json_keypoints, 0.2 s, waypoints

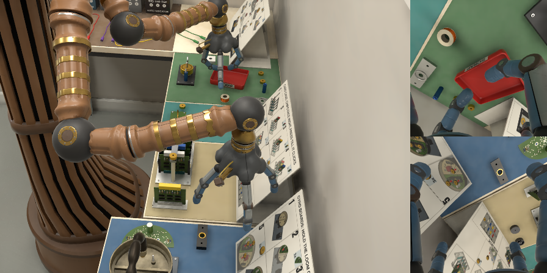R 445 -679 1013, 0 0 -100, 0 100 0, 195, tips 0 -110 179, 109 0 179, 0 109 179, -109 0 179. L 607 86 891, 15 -5 -99, -94 30 -16, 35, tips 0 27 163, 146 0 157, 0 -27 163, -146 0 158. Base. Camera 143 -1465 1973, 19 72 -67, 98 -21 5
{"right": {"points": [444.8, -679.2, 1132.9, 444.9, -787.1, 1013.1, 445.0, -571.7, 1012.7], "thumb": [0.0, -109.6, 178.9], "index": [109.4, 0.0, 179.0], "middle": [0.0, 109.4, 179.0], "ring": [-109.4, 0.0, 179.0]}, "left": {"points": [589.6, 92.3, 1009.8, 581.4, 94.6, 886.9, 633.2, 78.4, 895.5], "thumb": [0.0, 27.2, 163.0], "index": [145.8, 0.1, 157.3], "middle": [0.2, -27.3, 163.1], "ring": [-145.8, 0.0, 157.7]}, "base": [0.0, 0.0, 0.000]}

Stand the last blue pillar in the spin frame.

{"right": {"points": [445.2, -679.8, 1132.8, 445.1, -787.4, 1012.7, 445.1, -572.0, 1012.9]}, "left": {"points": [664.6, 55.3, 1000.5, 670.4, 54.9, 877.4, 723.5, 50.4, 892.4], "thumb": [0.0, 26.4, 162.9], "index": [144.6, 0.1, 158.2], "middle": [0.2, -27.7, 163.4], "ring": [-146.2, 0.0, 157.4]}, "base": [0.1, -0.2, 0.000]}
